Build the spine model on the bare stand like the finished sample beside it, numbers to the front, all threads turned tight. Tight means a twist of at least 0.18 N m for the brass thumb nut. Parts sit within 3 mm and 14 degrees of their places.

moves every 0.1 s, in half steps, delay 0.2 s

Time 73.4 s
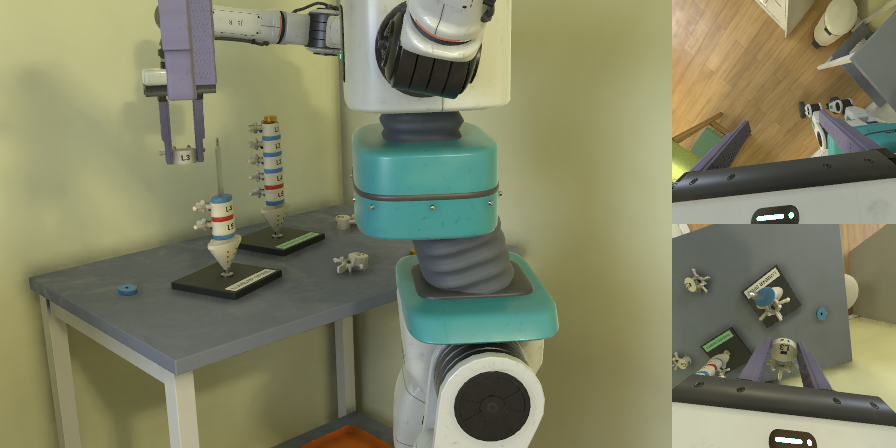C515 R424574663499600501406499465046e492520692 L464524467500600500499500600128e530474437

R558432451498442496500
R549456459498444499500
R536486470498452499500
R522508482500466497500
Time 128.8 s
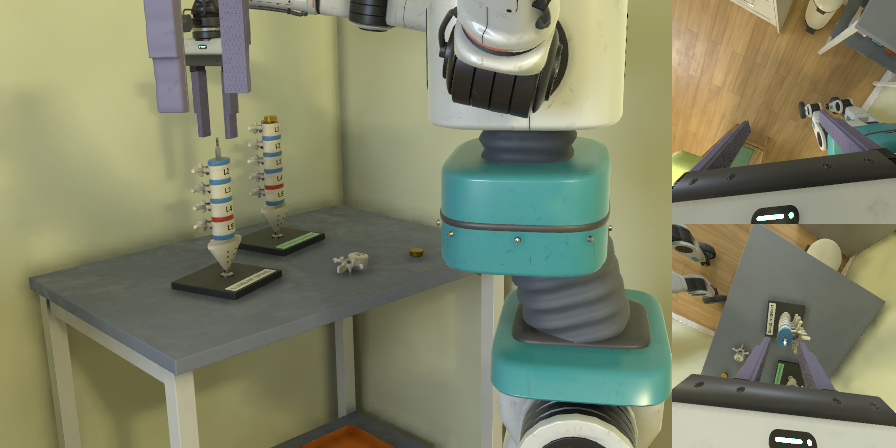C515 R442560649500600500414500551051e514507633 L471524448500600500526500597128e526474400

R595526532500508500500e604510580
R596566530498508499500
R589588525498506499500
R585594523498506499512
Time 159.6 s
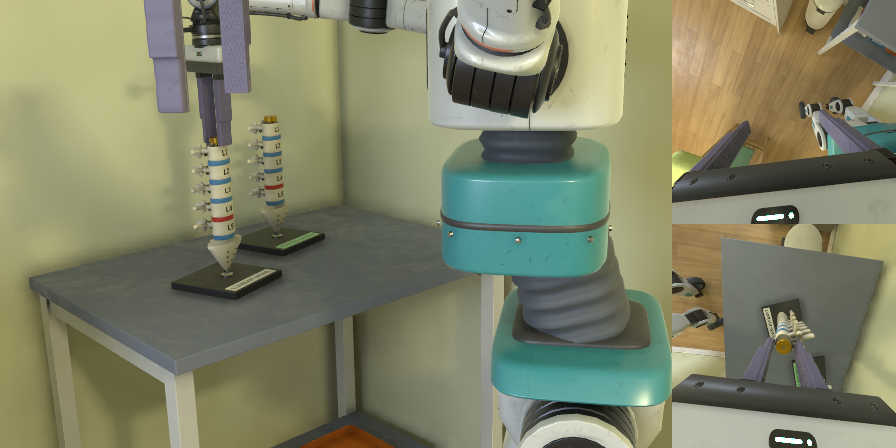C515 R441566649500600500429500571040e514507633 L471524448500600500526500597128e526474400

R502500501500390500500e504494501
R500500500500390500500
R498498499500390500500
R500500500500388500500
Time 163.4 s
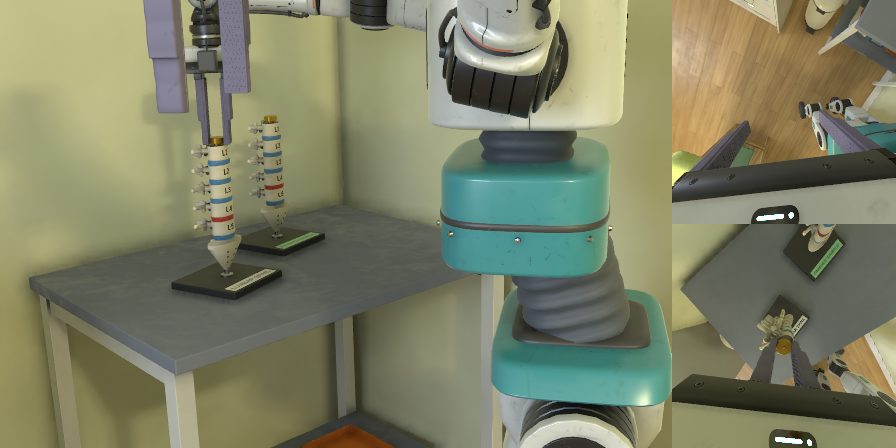C515 R441566649500600500599500485027e514506633 L471524448500600500526500597128e526474400

R501500503500604500500
R501500503500600500513
R501500503500576500500
R501500503500546500500
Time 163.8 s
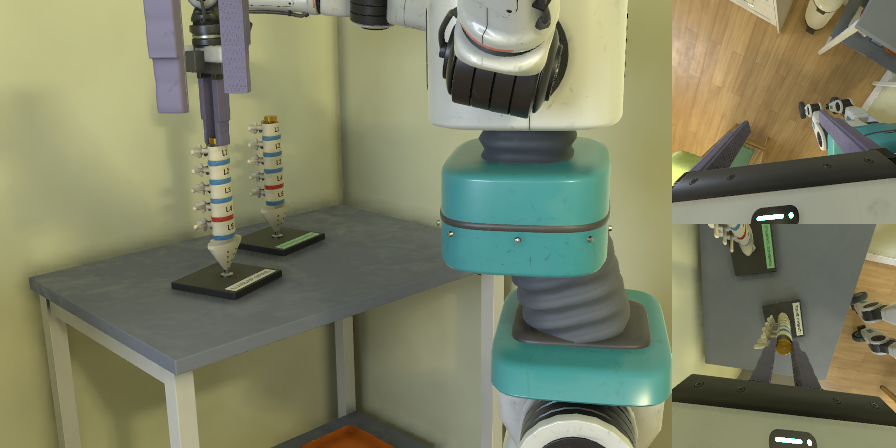C515 R441566649500600500559500419027e514506633 L471524448500600500526500597128e526474400

R501500503500522500500
hold
hold
R499500497500500500500
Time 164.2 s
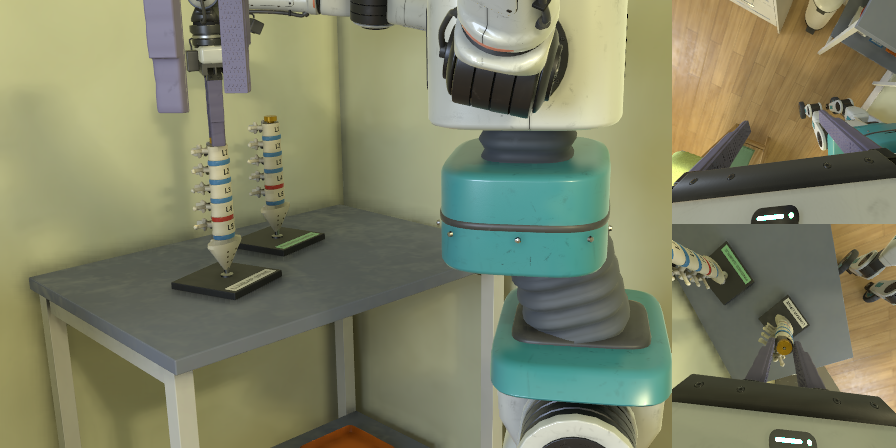C515 R441566649500600500523500403040e514506633 L471524448500600500526500597128e526474400

hold
hold
R500500500
hold
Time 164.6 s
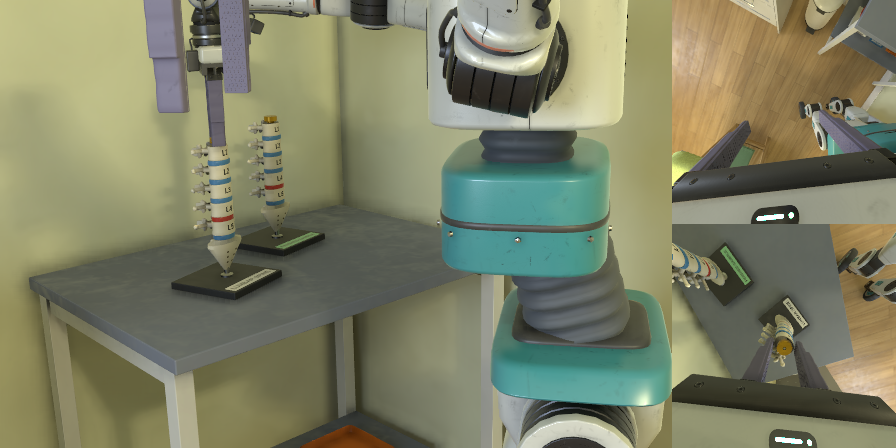C515 R441567649500600500522500403040e514506633 L471524448500600500526500597128e526474400

hold
R500500500500472500500
R500500500500440500500
R500500500500416500500
R500500500500400500500
R500500500500392500500
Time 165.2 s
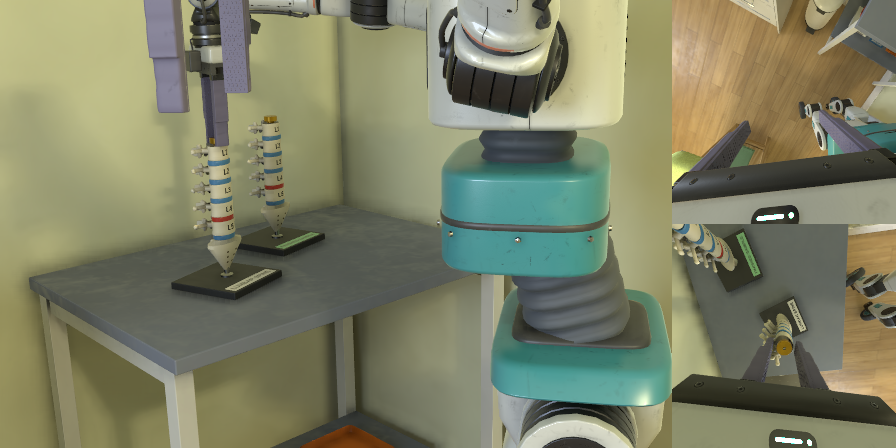C515 R441566649500600500551500414040e514506633 L471524448500600500526500597128e526474400

R500500500501388498500
R500500500501388498500
R500500500500390500500
R500500500500390500500
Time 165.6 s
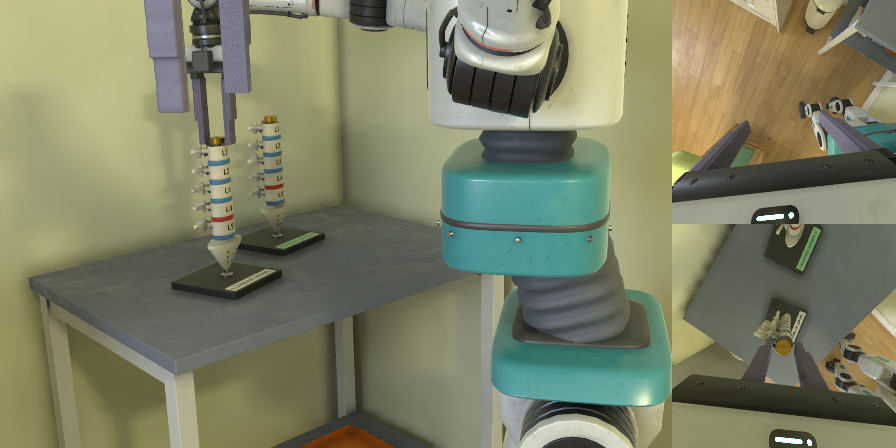C515 R441566649500600500598500480040e514506632 L471524448500600500526500597128e526474400

R502500501500390500500
R500500500500390500500e502494501
R500500500500388500500
R500500500500388500500
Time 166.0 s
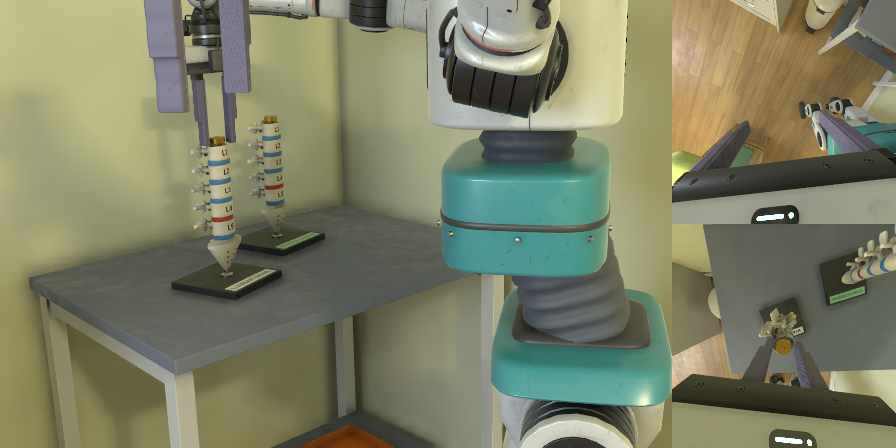C515 R441566649500600500580500560040e514507633 L471524448500600500526500597128e526474400

R500500500498390499500
R500500500498390499500
R500500500500390500500
R500500500500390500500
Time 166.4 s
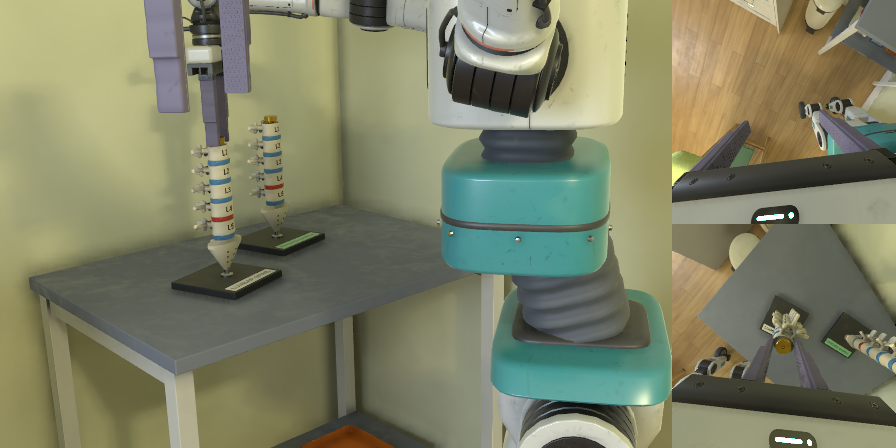C515 R441566649500600500508500600040e514506632 L471524448500600500526500597128e526474400

R500500500500390500500
R500500500500388500500
R500500500500388500500
R500500500500390500500
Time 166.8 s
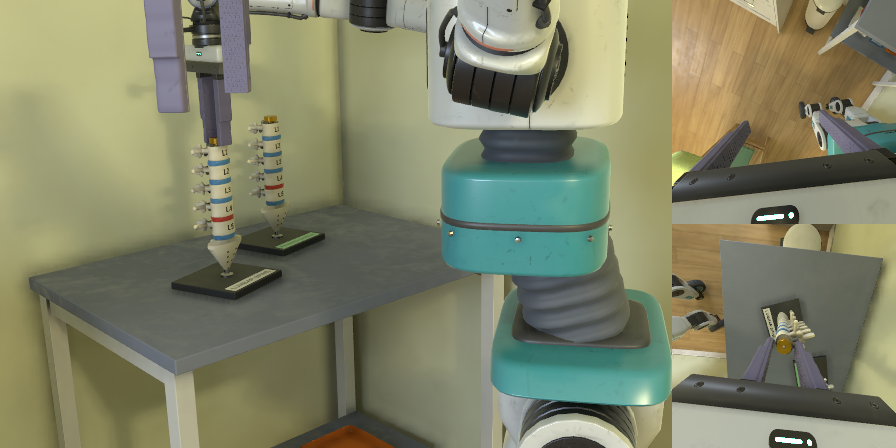C515 R441566649500600500431500572040e514507633 L471524448500600500526500597128e526474400

R500500500500390500500
R500500500500390500500
R500500500500390500500
R500500500500390500500
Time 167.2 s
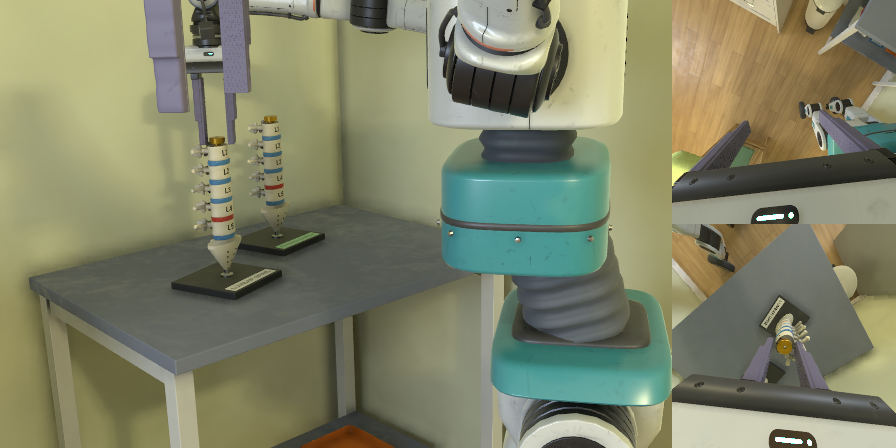C515 R441566649500600500400500495040e514507633 L471524448500600500526500597128e526474400

R500500500501394498460
R500500500501420498500
R498500499500450500500
R500500500500476500500
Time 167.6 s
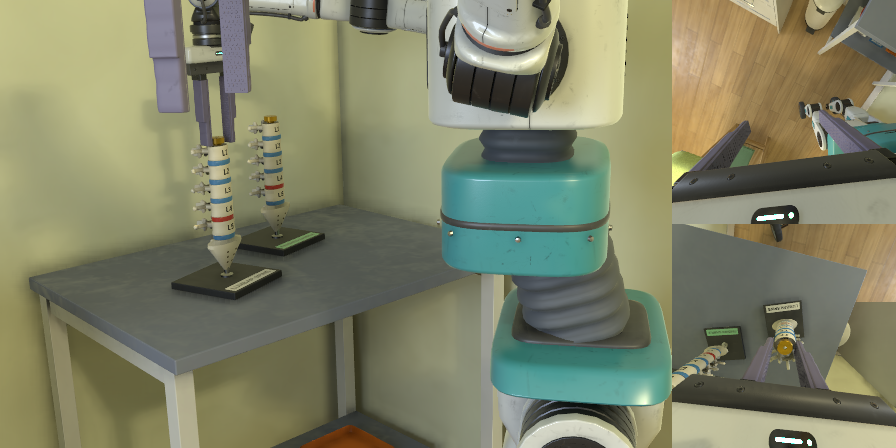C515 R441566649500600500434500425040e514508633 L471524448500600500526500597128e526474400

hold
hold
R501500503500500500500
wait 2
R501500503500526500500
R501500503500556500500
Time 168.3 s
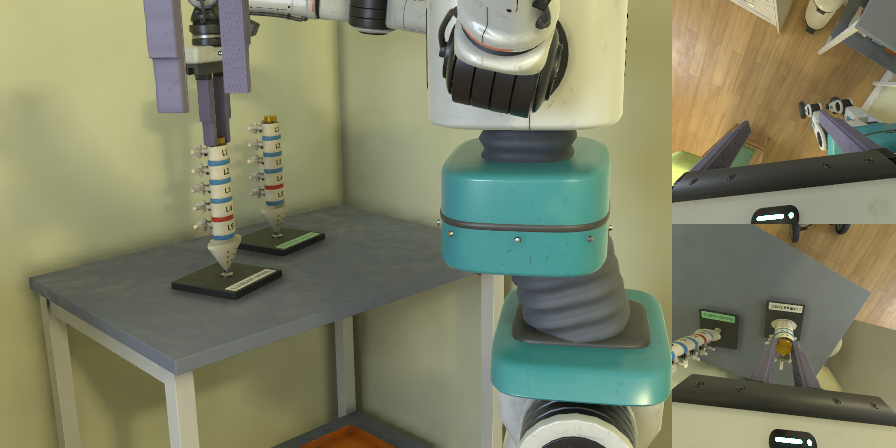C515 R441566649500600500447500415026e514508633 L471524448500600500526500597128e526474400

R501500503500580500500
R501500503500596500500
R501500503500604500500
R501500503500606500500e503490499
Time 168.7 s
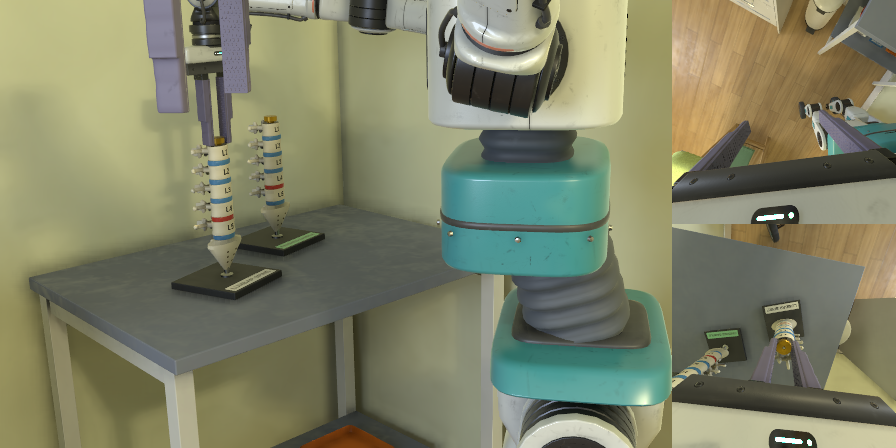C515 R441566649500600500420500440026e514508633 L471524448500600500526500597128e526474400

R501500503500606500500
R501500503500604500500
R501500503500604500500
R501500503500606500500
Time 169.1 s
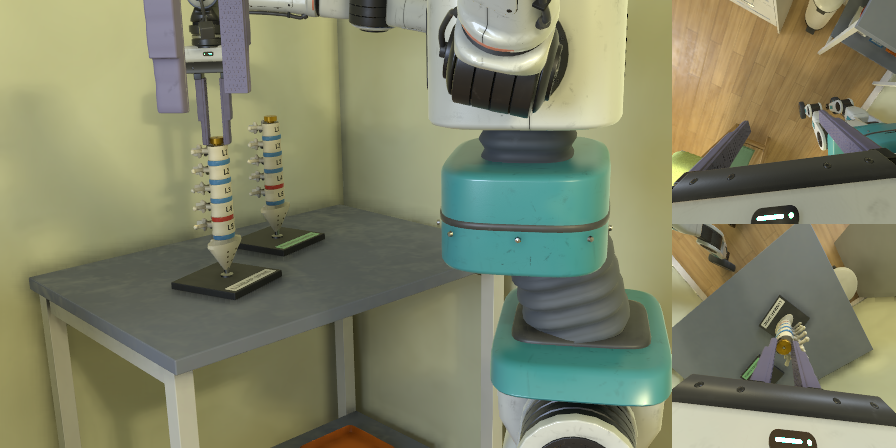C515 R441566649500600500401500514026e514507632 L471524448500600500526500597128e526474400

R501500503500606500500
R501500503500604500500
R501500503500604500500
R501500503500606500500
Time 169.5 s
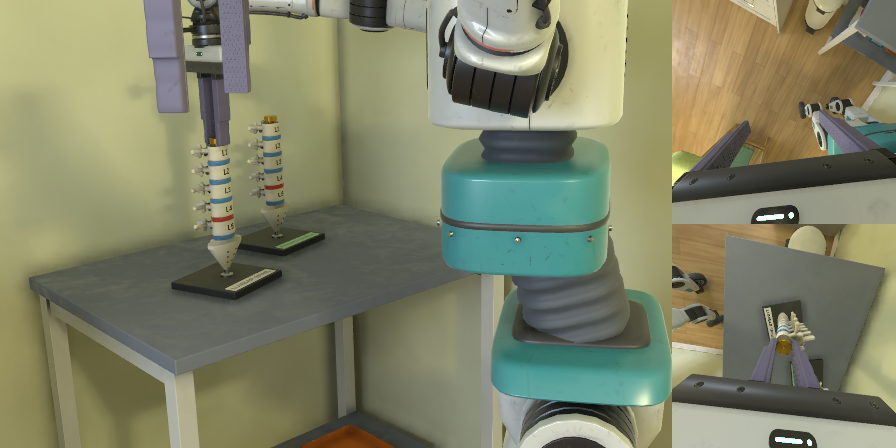C515 R441566649500600500440500580026e514507633 L471524448500600500526500597128e526474400

R501500503500606500500
R501500503500604500500
R501500503500604500500
R501500503500606500500
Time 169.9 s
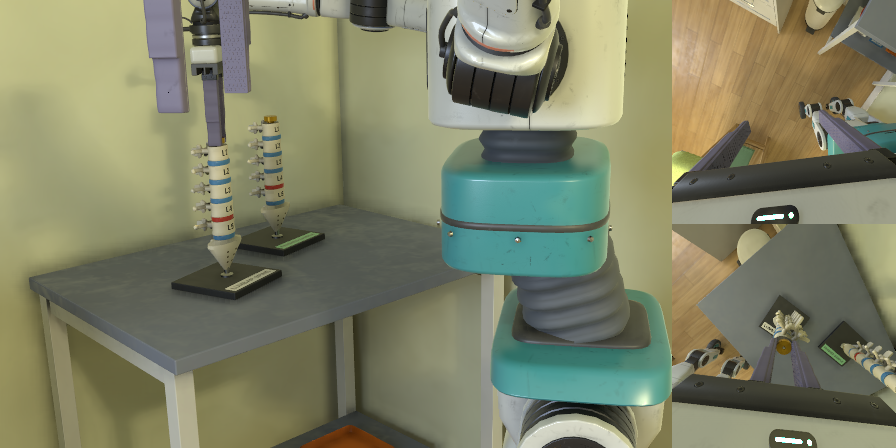C515 R441566649500600500515500599026e514507633 L471524448500600500526500597128e526474400

R501500503500606500500
R501500503500604500500
R501500503500604500500
R501500503500606500500
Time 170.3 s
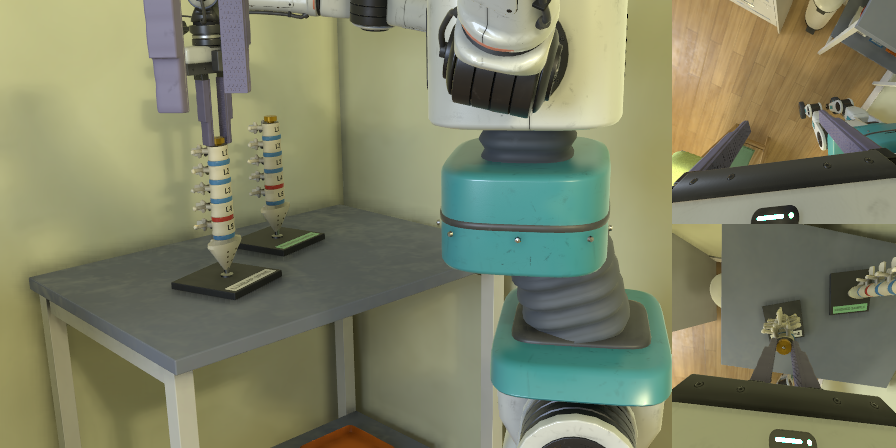C515 R441566649500600500581500559026e514506633 L471524448500600500526500597128e526474400

R501500503500606500500
R501500503500606500500
R501500503500606500500
R501500503500604500500
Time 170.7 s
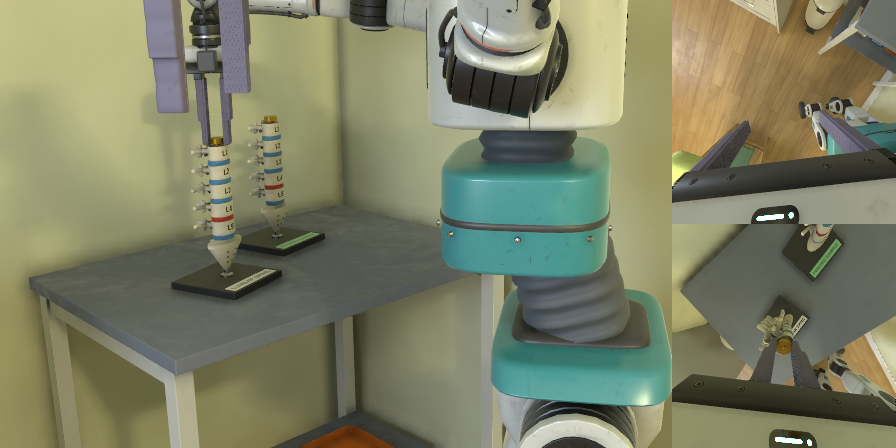C515 R441567649500600500599500484026e514506633 L471524448500600500526500597128e526474400

R500500500500602500500
R500500500500600500515e499490497
R500500500500576500500
R499500502500546500500
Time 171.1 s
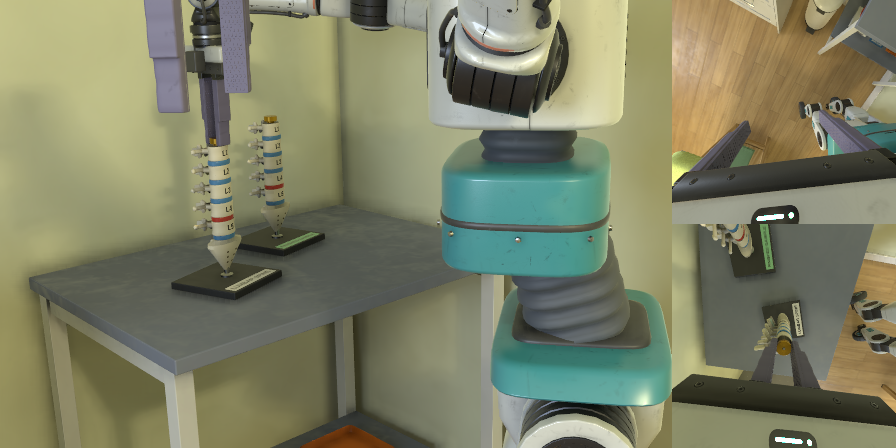C515 R441567649500600500558500418025e514506633 L471524448500600500526500597128e526474400

R499500502500522500500
hold
hold
R499500497500500500500
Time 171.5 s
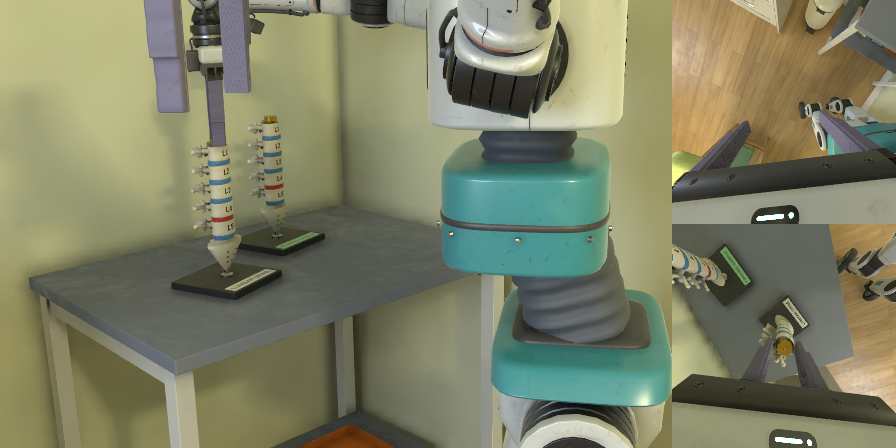C515 R441567650500600500521500402040e514505632 L471524448500600500526500597128e526474400

hold
R500500500
hold
hold
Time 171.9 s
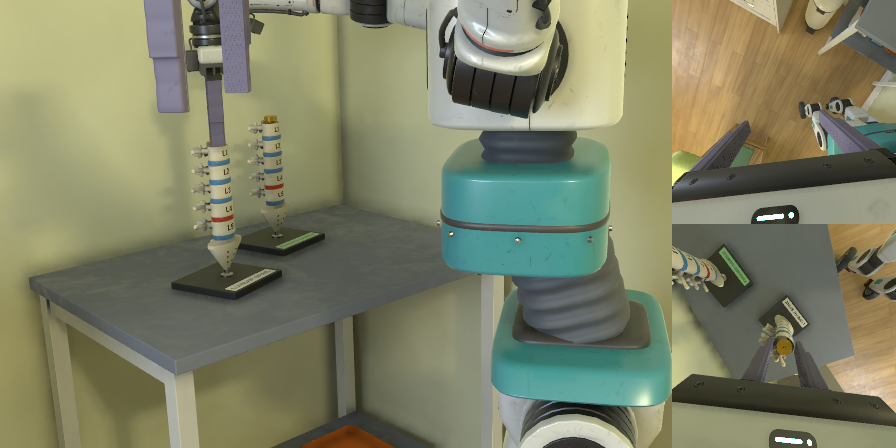C515 R441567649500600500521500402040e514505632 L471524448500600500526500597128e526474400

R500500500500472500500
R500500500500440500500
R500500500500416500500
R500500500500398500500
R500500500500390500500
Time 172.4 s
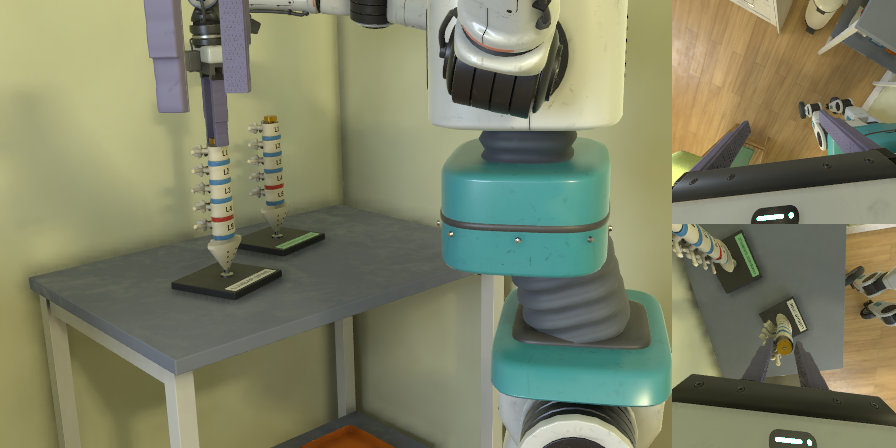C515 R441566649500600500549500413040e514505632 L471524448500600500526500597128e526474400

R500500500500390500500
R500500500500390500500
R500500500500390500500
R500500500500390500500
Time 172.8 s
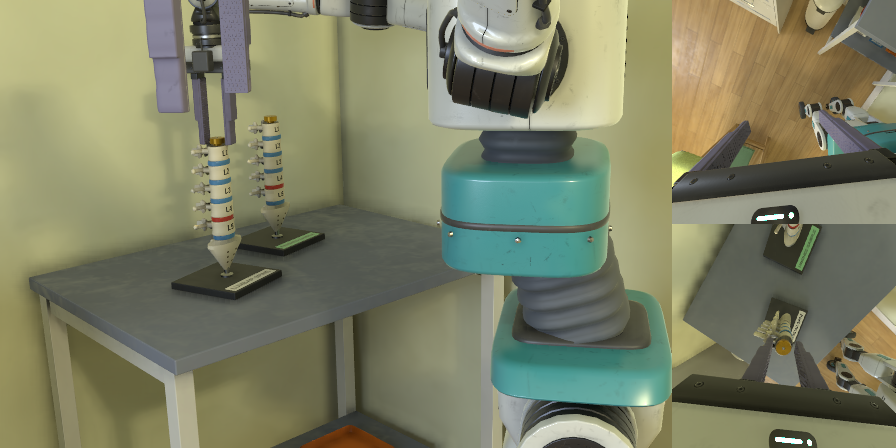C515 R441566649500600500597500478040e514506632 L471524448500600500526500597128e526474400

R500500500500390500500
R499500502500388500500
R500500500500388500500
R501500498500390500500
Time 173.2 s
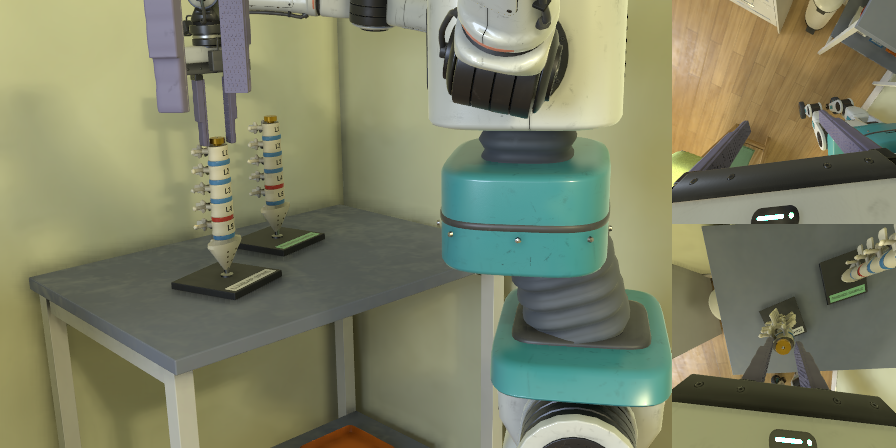C515 R441566649500600500581500558040e514506633 L471524448500600500526500597128e526474400

R500500500500390500500
R499500502500390500500
R498500499500390500500
R500500500500388500500
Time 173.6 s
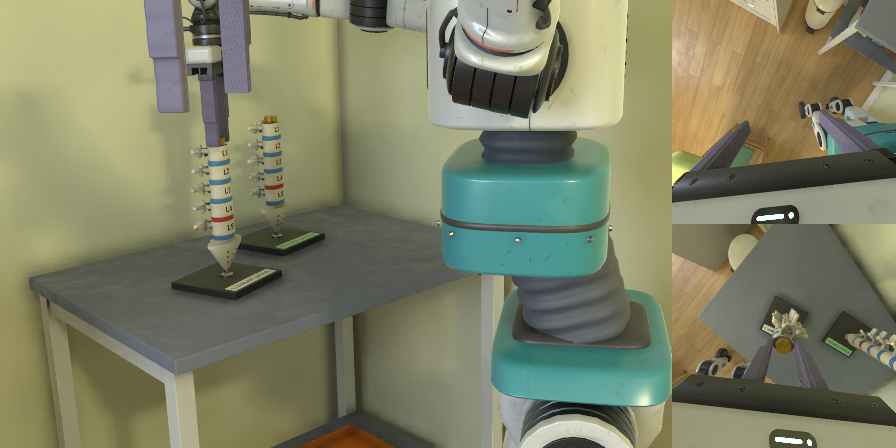C515 R441566649500600500510500600040e514507633 L471524448500600500526500597128e526474400

R500500500500388500500
R500500500500390500500
R500500500500390500500
R500500500500390500500
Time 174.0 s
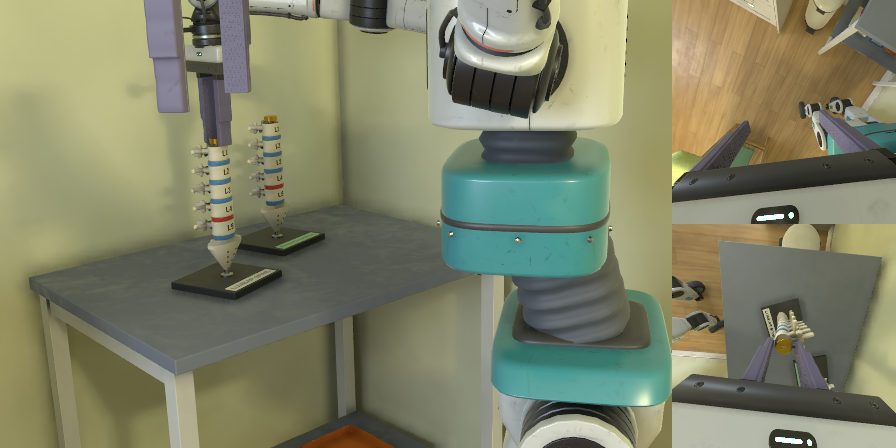C515 R441566649500600500432500573040e514507633 L471524448500600500526500597128e526474400

R500500500500390500500
R500500500500390500500
R500500500501390498500
R500500500501388498500
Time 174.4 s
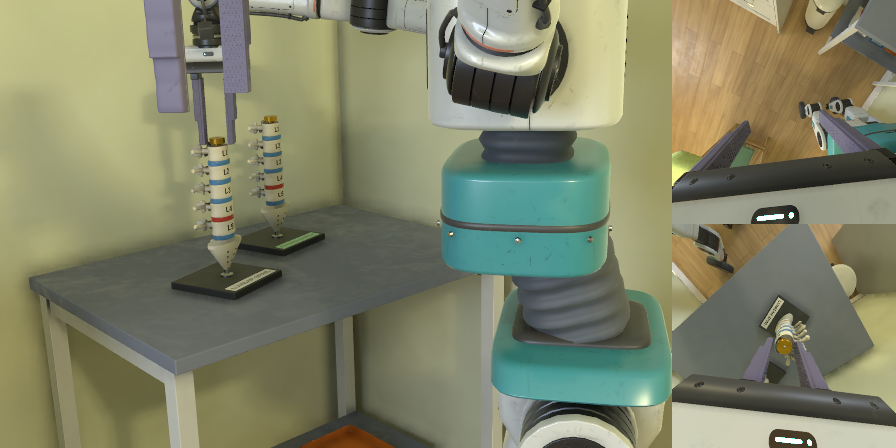C515 R441566649500600500400500497040e514508633 L471524448500600500526500597128e526474400

R500500500500394500460
R500500500500420500500
R500500500500450500500e496492499
R500500500500476500500
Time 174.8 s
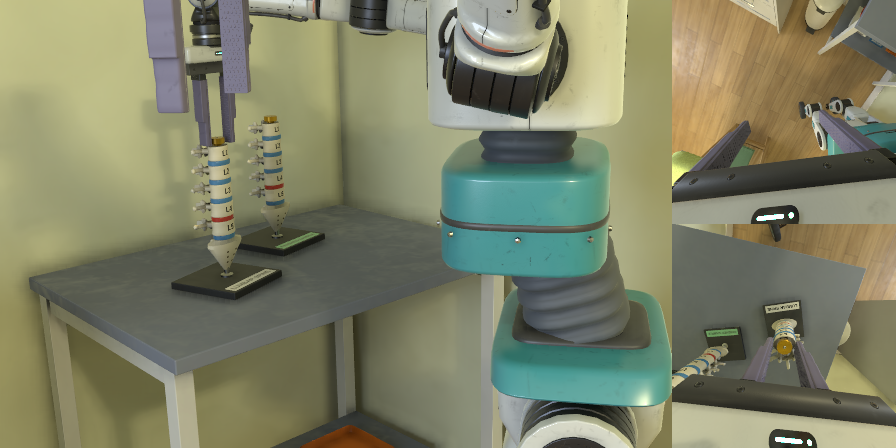C515 R441566649500600500433500426040e514508633 L471524448500600500526500597128e526474400

hold
hold
hold
hold
hold
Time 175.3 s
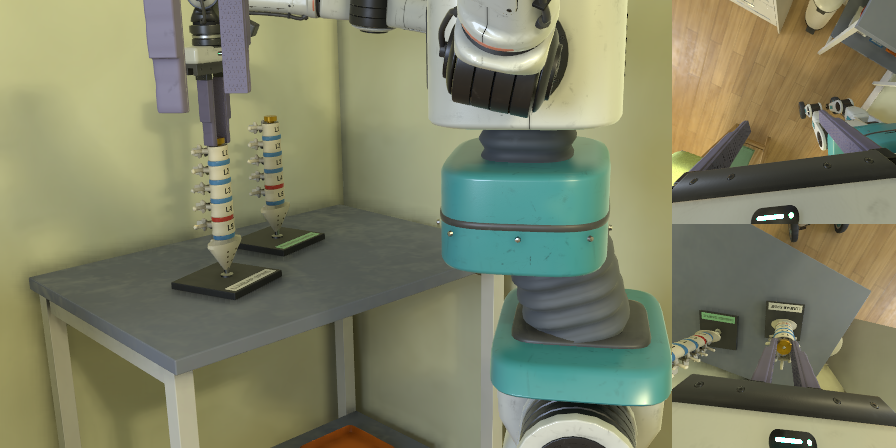C515 R441567649500600500446500416025e514507633 L471524448500600500526500597128e526474400

R501500503500526500500
R501500503500552500500
R501500503500574500500
R501500503500590500500
R501500503500596500500
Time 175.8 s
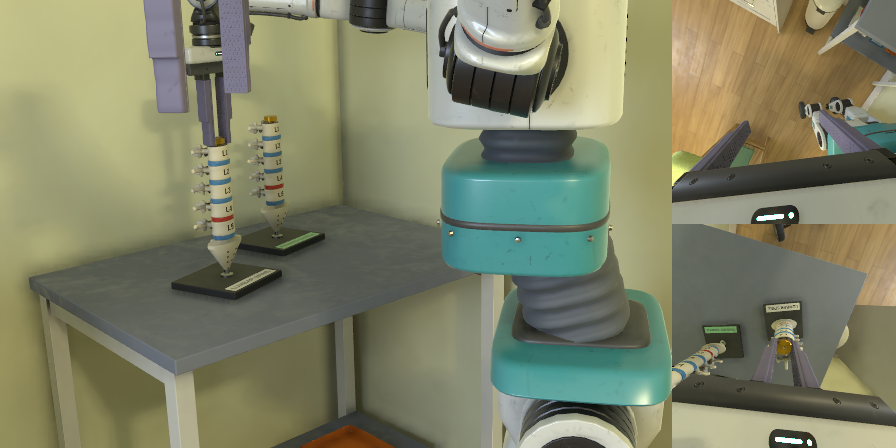C515 R441567649500600500426500433025e514507633 L471524448500600500526500597128e526474400

R501500503500598500500
R501500503500598500500
R501500503500598500500
R501500503500598500500
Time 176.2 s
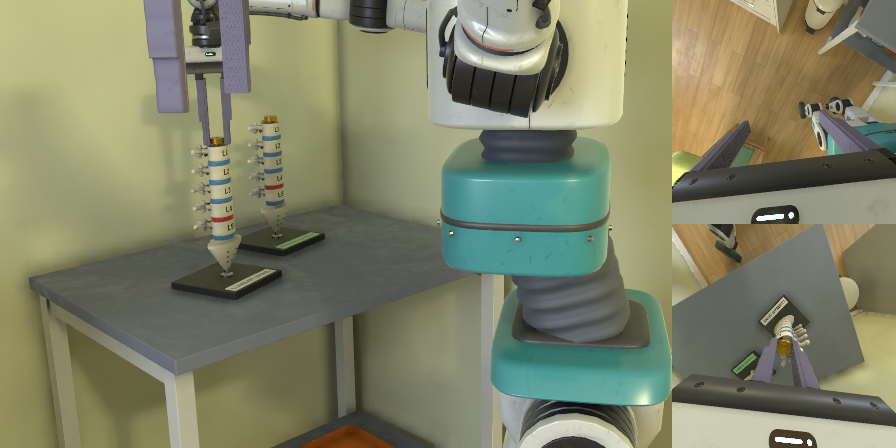C515 R441567649500600500400500498025e514507633 L471524448500600500526500597128e526474400

R501500503500598500500
R501500503500598500500
R501500503500598500500
R501500503500598500500
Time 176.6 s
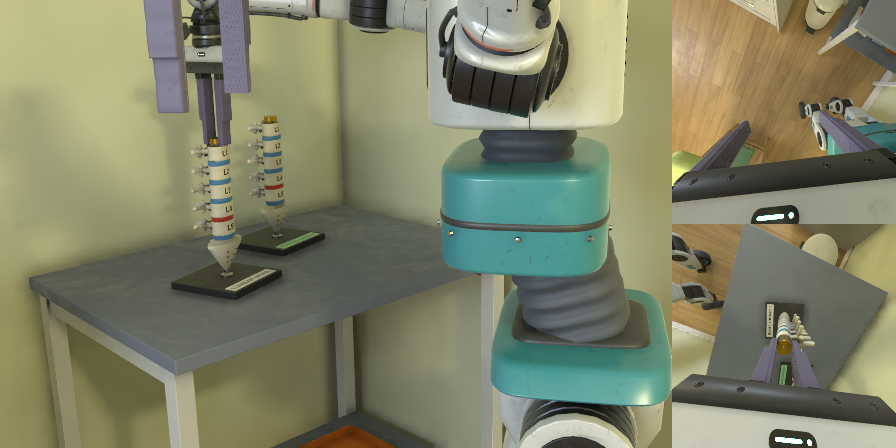C515 R441567649500600500424500565025e514507633 L471524448500600500526500597128e526474400

R501500503500594500500
R501500503500576500500
R501500503500554500500
R501500503500544500500
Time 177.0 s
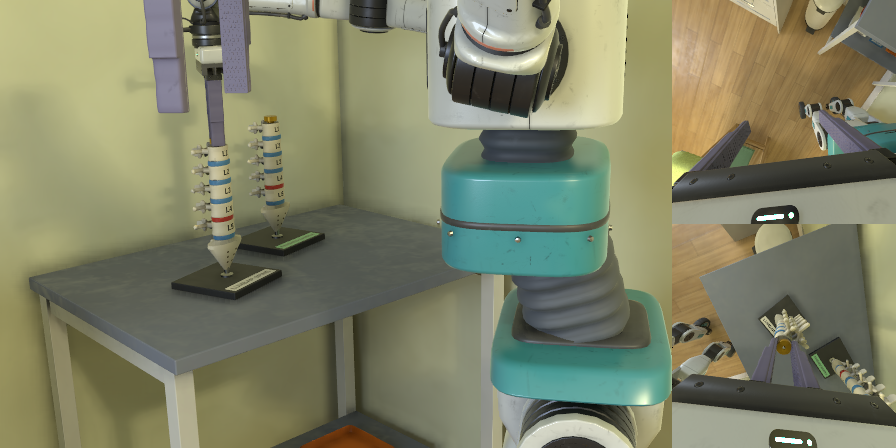C515 R441567649500600500483500599025e514507633 L471524448500600500526500597128e526474400

R501500503500544500500
R501500503500544500500
R501500503500544500500
R501500503500542500500
